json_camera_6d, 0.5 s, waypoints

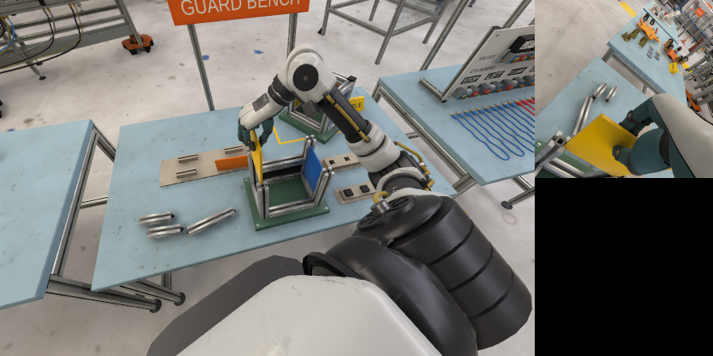R -30 -90 574, -5 56 83, -97 18 -18, 1, tips 15 38 124, 23 54 125, 6 54 125, -10 43 57, -21 39 54. Base. Head -35 55. Camera 766, 0 -57 -82
{"arm": {"position": [-0.030, -0.090, 0.574], "rotation": [0.254, 0.806, -0.534, -0.966, 0.184, -0.183], "gripper": 0.001, "thumb": [0.015, 0.038, 0.124], "index": [0.023, 0.054, 0.125], "middle": [0.006, 0.054, 0.125], "ring": [-0.010, 0.043, 0.057], "little": [-0.021, 0.039, 0.054]}, "base": [0.000, 0.000, 0.000], "head": [-0.609, 0.959]}

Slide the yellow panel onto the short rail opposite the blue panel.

{"arm": {"position": [-0.030, -0.064, 0.612], "rotation": [0.254, 0.807, -0.534, -0.966, 0.184, -0.183], "gripper": 0.000, "thumb": [0.017, 0.056, 0.117], "index": [0.021, 0.045, 0.122], "middle": [0.006, 0.047, 0.122], "ring": [-0.010, 0.043, 0.056], "little": [-0.020, 0.039, 0.054]}, "base": [0.000, 0.000, 0.000], "head": [-0.608, 0.959]}
